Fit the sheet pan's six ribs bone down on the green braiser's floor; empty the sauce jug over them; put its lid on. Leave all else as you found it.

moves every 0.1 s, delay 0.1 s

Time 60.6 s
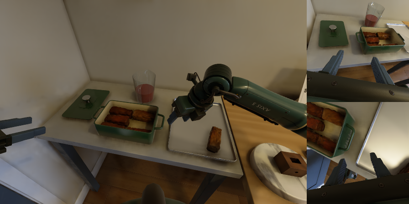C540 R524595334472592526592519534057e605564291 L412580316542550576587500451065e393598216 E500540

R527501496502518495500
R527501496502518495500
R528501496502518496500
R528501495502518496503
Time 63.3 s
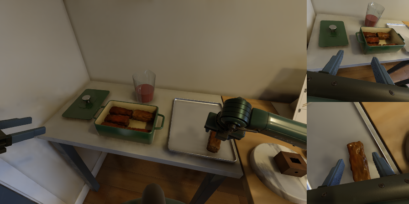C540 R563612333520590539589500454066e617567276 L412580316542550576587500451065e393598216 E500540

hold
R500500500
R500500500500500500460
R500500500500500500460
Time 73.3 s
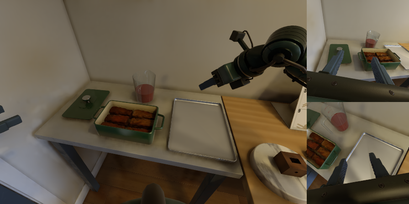C540 R546566351467576556586500551053e620553279 L406560311537515592592508461062e406607215 E500540

L489466490518496495500
L489466489518495495500
L489465489518495495500
L489465489517496495500
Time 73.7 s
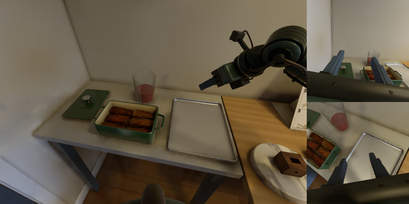C540 R546566351467576556586500551053e620553279 L401544306531488594595510470062e412612220 E500540

L489466489517496495500
L489466488518495495497
L489466487518495495500
L489467487517496495500
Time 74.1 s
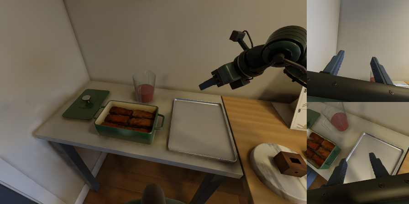C540 R546566351467576556586500551053e620553279 L397531302524465591597510478060e415614226 E500540

L489467487517496495500e505502527
L489467487518495495500
L489466487518495495500
L489466487517496495500
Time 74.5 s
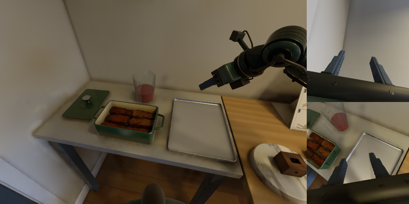C540 R546566351467576556586500551053e620553279 L392517296515441579599508487059e417615237 E500540

L488467486517496495500
L488468485518495494497
L489468485518495494500
L489469486517495495500
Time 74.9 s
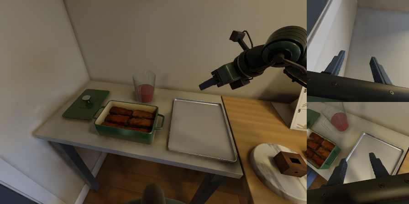C540 R546566351467576556586500551053e620553279 L387500289503419559600501496056e416612251 E500540

L488468485517495495500
L489468485517496495500
L489469485517496495500e496484534
L488469484518495495500
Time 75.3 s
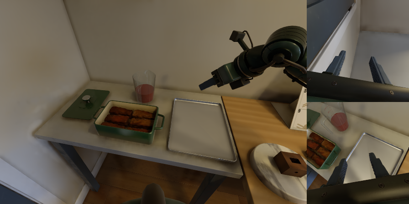C540 R546566351467576556586500551053e620553279 L382486283494407536600494502056e413606265 E500540

L489470484518495495500
L490472486516496495500
L494483492510497497500e491489510
Le488500490
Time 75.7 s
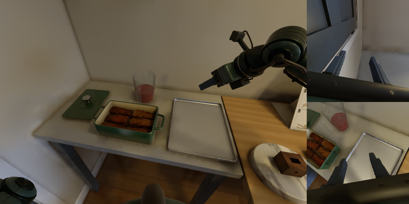C540 R546566351467576556586500551053e620553279 L378475277486402514599487506056e411599275 E500540

L499500500500500500497e487505482
L497492495505499499497e489495497
L492480489512497496500e492482517
L492478489513497496500e493479521
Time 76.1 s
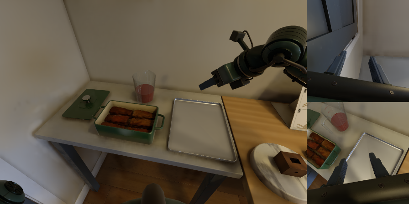C540 R546565351467576556586500551053e620553279 L376471275484401505598485508053e405595275 E500540

L494483491510497497500e493484513
L496491495505498498500
hold
L500500499497485499500
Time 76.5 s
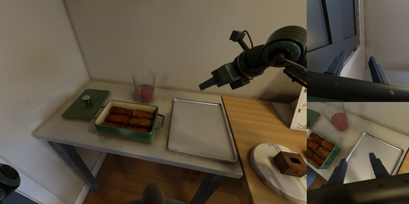C540 R546566351467576556586500551053e620553279 L374464271480402492598480509053e403591278 E500540

L500500500493464497500
L500500500491452496500
L500500500490449496500
L500500500490449496500
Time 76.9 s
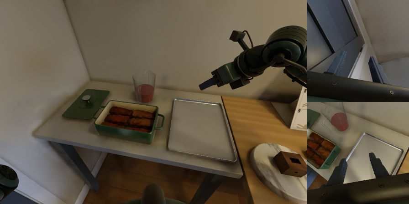C540 R546566351467576556586500551053e620553279 L374464271481402492577480560053e402591277 E500540

L500500500490448495500
L500500500489448495500
L500500500489449495500
L500500500490449496500
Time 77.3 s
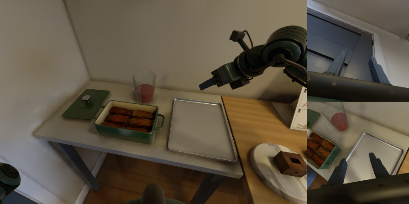C540 R546566351467576556586500551053e620553279 L374464271480402492510490599053e403590279 E500540

L500500500490450496500
L500500500490449496500
L500500500490449496500
L500500500489449495500
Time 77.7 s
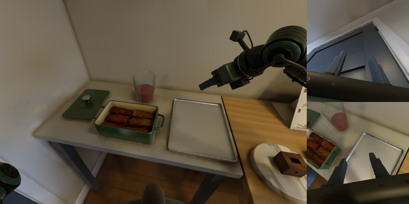C540 R546566351467576556586500551053e620553279 L374464271481402491438505578053e403591278 E500540

L500500500490449495500
L500500500490449496500
L500500500489449496500
L500500500490449495500
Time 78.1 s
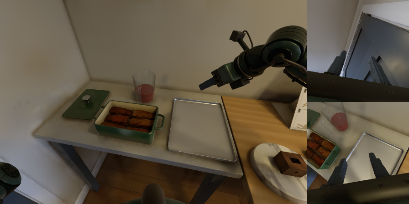C540 R546566351467576556586500551053e620553279 L374464271481402492402518510053e403591278 E500540

L500500500490450496500
L500500501490449496500
R500500500 L500500500490448495500
L500500500490448495500
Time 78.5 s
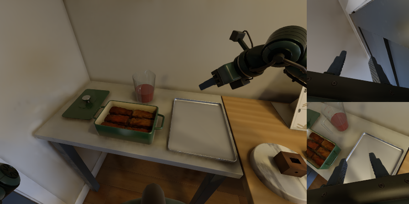C540 R546566351467576556586500551053e620553279 L374464271481402492419520445053e403591279 E500540

L500500500489449495500
L500500500489449495500
L500500500490449496500
L500500500490450496500
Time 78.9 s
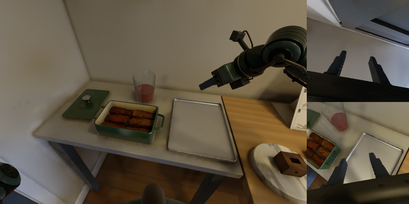C540 R546566351467576556586500551053e620553279 L374464271480402492493509401053e403590279 E500540

L500500500490450496500
L505504504491464500500
L512511511491485504500e507512493
L519518519490496507500e512519487
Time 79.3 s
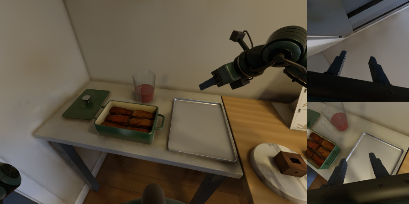C540 R546566351467576556586500551053e620553279 L375466273483402494552496415053e404593277 E500540

L525523526487499510500e514523482
L528526527486499511500e514523479
L528527528485499511500e512522477
L528527528485499512500
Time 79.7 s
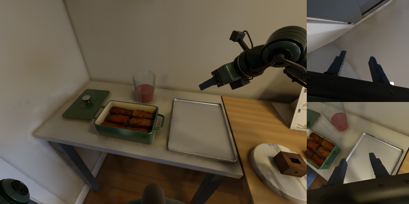C540 R546566351467576556586500551053e620553279 L386476283497401514555487418053e410603268 E500540

L528528528485499512500
L528528527485498512500
L528528528485498512500
L528528528485499511500
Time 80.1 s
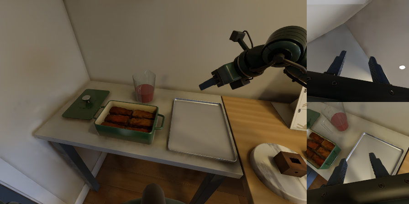C540 R546566351467576556586500551053e620553279 L397487294511406533560479422053e413608260 E500540

L528529528485499511500
L528530527485499512500
L527530527485499512500
L527530527485498512500
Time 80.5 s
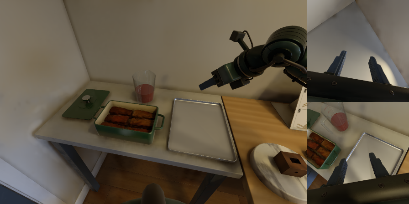C540 R546566351467576556586500551053e620553279 L410501308527421556566473430053e410611245 E500540

L527530527485498511500
L527530527485499511500
L527530526485499511500e476487485
L518522518489499508500
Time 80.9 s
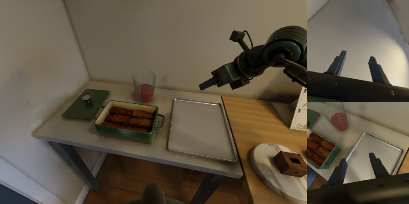C540 R546566351467576556586500551053e620553279 L422514320537441572572469438053e400607236 E500540

L507509508495499504500
hold
L500500500
hold
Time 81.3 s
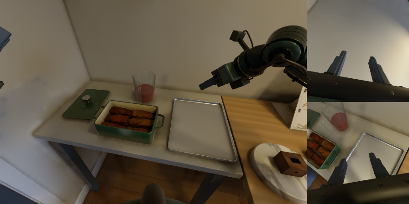C540 R546565351467576556586500551053e620553279 L425518323539448576574469441053e398605235 E500540

L508509508495500503500
L519522518489499508500
L525530524486499511500
L526532526485499511500
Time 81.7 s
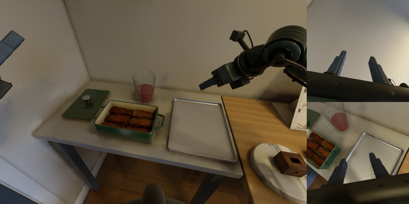C540 R546565351467576556586500551053e620553279 L431524328542459581577469445053e396604237 E500540

L526532526485498511500
L525532525485498512500
L525531524485499512500
L525531524485499512500
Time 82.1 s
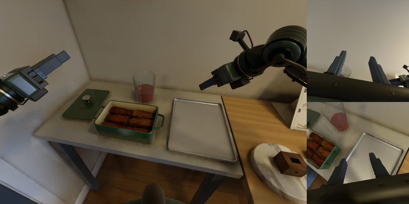C540 R546565351467576556586500551053e620553279 L442538339544486589584471453053e396602248 E500540

L525532524485498511500
L524532523485498511500
L524532523484499512500
L524532523484499512500
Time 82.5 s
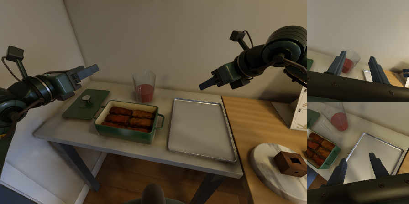C540 R546565351467576556586499551053e620553279 L453552350542514590589476462053e399599262 E500540

L524531523485498511500
L524531523485498511500
L523531522485499511500
L523531522485499511500
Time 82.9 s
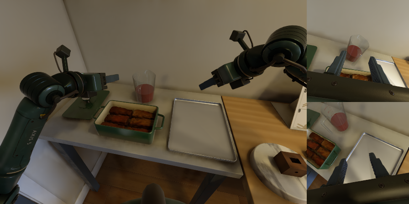C540 R546565351467576556586499551053e620553279 L463566360535541584593483469053e407595277 E500540

L523530521485499511500
L524530521485499511500
L523530520486499511500
L522528519486499511500e523480526
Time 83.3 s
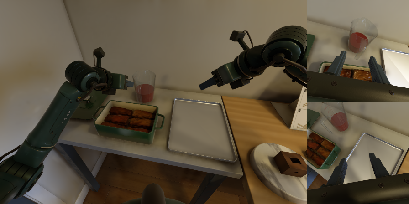C540 R546565351467576556586499551053e620553279 L473579370525564573596493473053e418589290 E500540

L517522516489499509500e513476523
L511515511492499506500e505479516
L505508505e502488508
Le500496503
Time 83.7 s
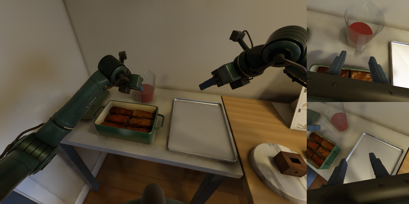C540 R546566351467576556586500551053e620553279 L480588376516576562597500475053e422581297 E500540

L500500500500500500500
L500500500
hold
L501505504
L503512510500499500500
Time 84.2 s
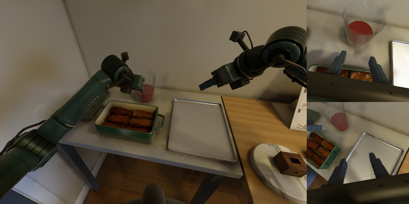C540 R546566351467576556586500551053e620553279 L480589376516576562597500475053e422581297 E500540

L504519515
L505523517e506500502
L505521516e502495504
L504517514e502495504
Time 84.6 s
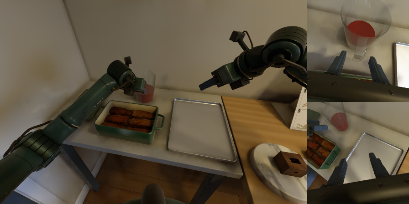C540 R546566351467576556586500551053e620553279 L482596382515577562597500476053e425581297 E500540

L502514512
L503514511
L503512510
L502510508
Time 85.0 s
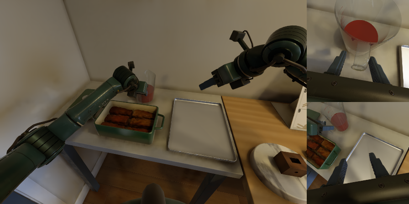C540 R546566351467576556586500551053e620553279 L483604388515577562597500476053e427580299 E500540

L501506505
hold
hold
L500500500500500500460
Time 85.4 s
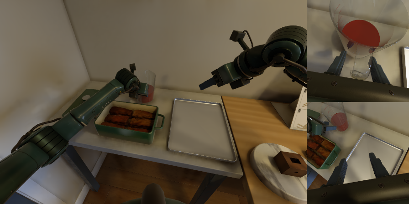C540 R546566351467576556586500551053e620553279 L484606390515577562597500476053e428580299 E500540

L499500500500500500460
L500500500500500500460
L500500500500500500460
hold
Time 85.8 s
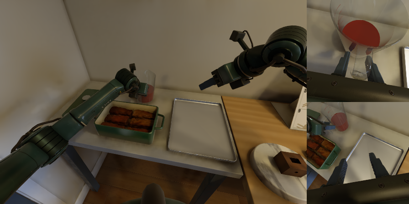C540 R546566351467576556586500551053e620553279 L484606390515577562597500476033e428580299 E500540

hold
hold
hold
L500490500
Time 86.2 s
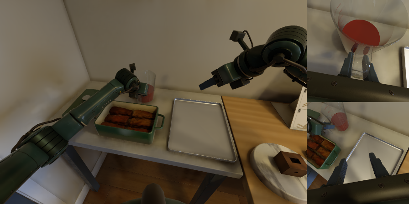C540 R546566351467576556586500551053e620553279 L484606390516577562597500476022e428580299 E500540

L500478500
L501464501
L502456500
L501456500
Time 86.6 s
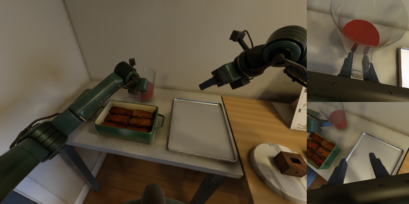C540 R546566351467576556586500551053e620553279 L483596389515578561597501476022e428574302 E500540

L501460500502500499500
L500469500
L500479500
L500489500
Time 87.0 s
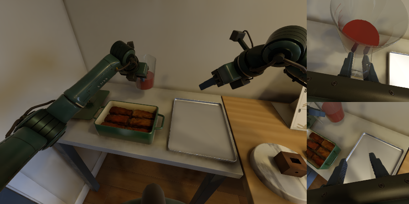C540 R546566351467576556586500551053e620553279 L484582389515578561597500476022e429568305 E500540

hold
hold
hold
L499497498502505501500
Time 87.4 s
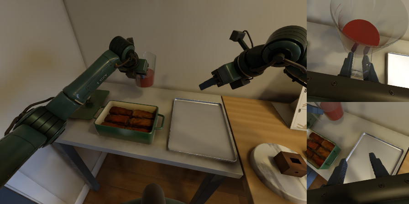C540 R546566351467576556586500551053e620553279 L484580389515578561597500476022e429568305 E500540

L498495496502511502500
L496494495501514503500
L496494494500516505500
L496494493500518505500
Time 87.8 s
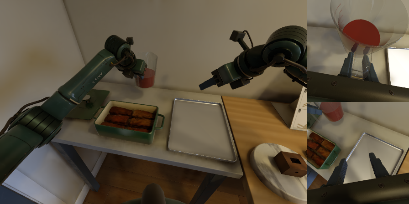C540 R546566351467576556586500551053e620553279 L483580388521579558593503462022e426567305 E500540

L496494493501518505500
L495494494501517505500
L496495493500518505500
L496494493499518504500
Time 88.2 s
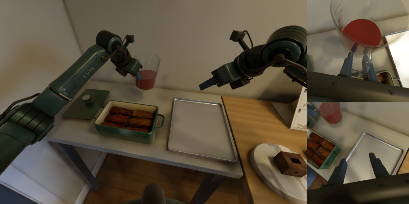C540 R546566351467576556586500551053e620553279 L481578385529582550578509439022e423564305 E500540

L496494493500517504500e499495502
L496494493500517504500
L496494492500518504500
L494494493500518505500
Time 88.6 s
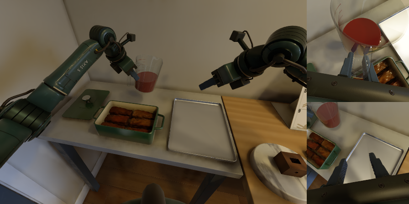C540 R546566351467576556586500551053e620553279 L479577382535586537555513417022e421561305 E500540

L495494493500518505500
L495494493499518504500
L495494492499518504500
L495495492499517504500
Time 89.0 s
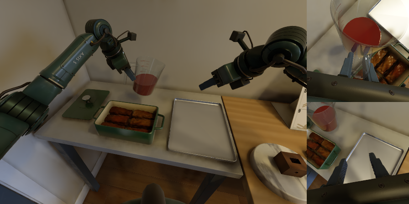C540 R546566351467576556586500551053e620553279 L477575379536590524528514405022e422556307 E500540

L495495493499517504500
L494494493499518504500
L494494493499518504500
L494494493499517504500
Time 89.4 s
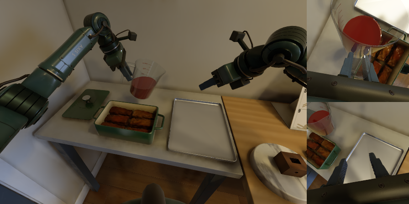C540 R546566351467576556586500551053e620553279 L475574376534593513504513401022e423552308 E500540

L494494493499517504500
L494494493499518504500
L494495493499518504500
L493494493498518504500
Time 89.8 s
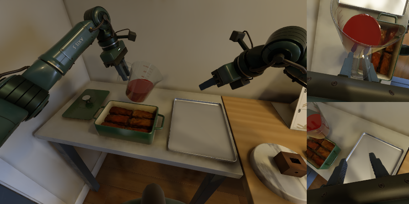C540 R546566351467576556586500551053e620553279 L472572373529596503476510403022e425547309 E500540

L493494493498517504500e506485503
Re500497500 L495493493500515506500e504483501
Re499501501 L495493494502513508500e502483500
Re499504501 L497492496504508510500e500485500
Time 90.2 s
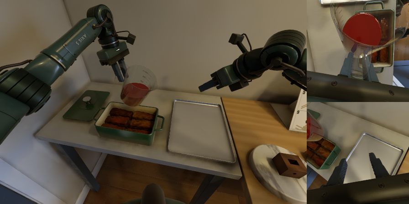C540 R546566351467576556586499551053e620553279 L469571370517598494449504414022e428541310 E500540

Re500499500 L500489498507503511500e498483499
L502491497507500511500e498483499
L502493497506499510500e499484499
L504493497506500509500e501485499
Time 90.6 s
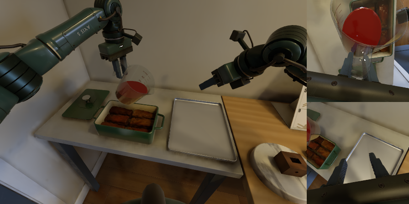C540 R546566351467576556586500551053e620552278 L469568369499600503444502417022e427533309 E500540

L503495497506500509500e502487499
L502495497505500508500e502490499
L501496497505500507500e500494499
L501497498504500506500e501493499
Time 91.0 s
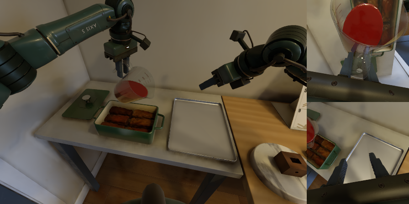C540 R546565351467576556586500551053e620552279 L470566368485598512444502417022e427529308 E500540

L500497499504500506500
L499497498504500505500e499491498
L498498497503500505500
L497497498503499505500
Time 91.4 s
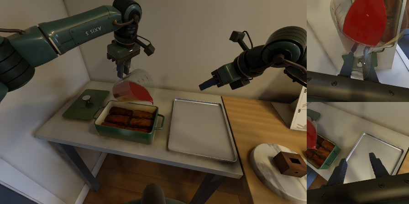C540 R546566351467576556586500551053e620552278 L469566367476595518444502417022e427526308 E500540

L497498498503500505500
L497499498504500505500e498493498
L496499499504500505500
L496498499503500505500e500491498
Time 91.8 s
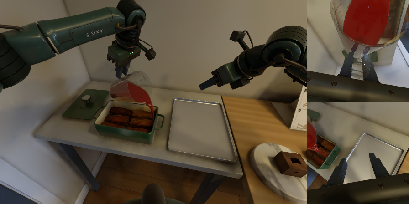C540 R546566351467576556586500551053e620552279 L468566367469592523444502417022e427525307 E500540

L495499498503499506500e501491498
L495499498504499506500e499494498
L495499498504500505500e498497499
L495499498503500505500
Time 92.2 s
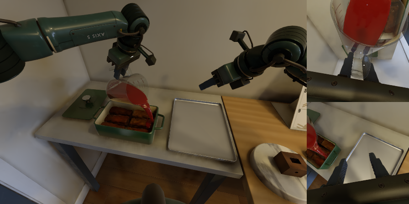C540 R546566351467576556586500551053e620552279 L466567366461588528444502417022e427522307 E500540

L495499498503500505500
L496499498504500505500
L496499498504500505500e501492498
L497499498503500505500e503490498
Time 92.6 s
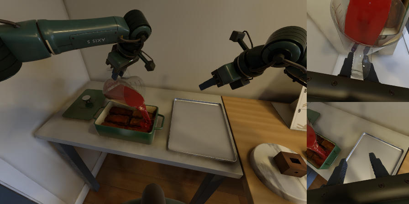C540 R546566351467576556586500551053e620552279 L464567365453582533444502417022e426520306 E500540

L498499497503500506500
L498498498504499506500
L498498497504500505500e504494499
L499498497504500505500
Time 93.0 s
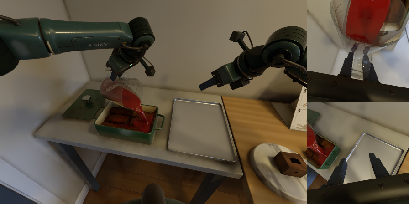C540 R546566351467576556586500551053e620552278 L462567365446576537444502417022e427518306 E500540

L500497497504500506500e506492498
L501496496504500506500e509489498
L502496495504500507500e511489498
L504496495505499508500e515489498
